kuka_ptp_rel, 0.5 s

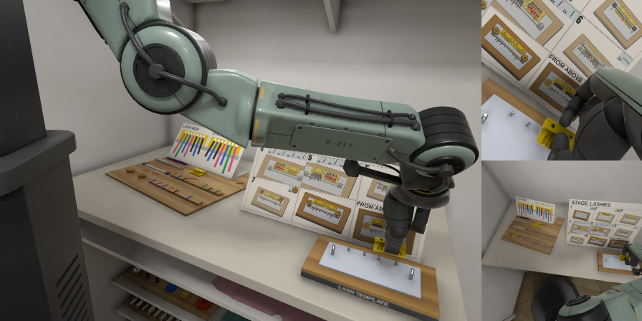R joints 100 25 59 36 -71 -74, 104 -586 65, 1 0 -100, 83 -55 1, 3, tips 22 39 128, 24 69 131, 8 54 76, -14 51 67. Torso joints 826. Base. Camera -353 -259 384, 94 -8 -32, -8 -100 3

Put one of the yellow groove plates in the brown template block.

PTP_REL {A1 0.04, A2 1.34, A3 -5.53, A4 1.96, A5 3.91, A6 -1.01}
GRIP(0.0)
